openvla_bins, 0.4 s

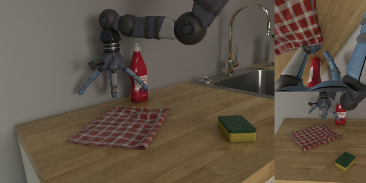R -83 8 834, 3 96 27, -18 -26 95, 16, tips 0 -6 146, 115 0 129, 0 26 146, -114 0 129. Base. Camera 276, -7 -96 -26

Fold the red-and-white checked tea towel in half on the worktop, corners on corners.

131 120 126 129 130 133 27 128 128 128 128 128 128 128 128 128 128 128 128 128 128 128
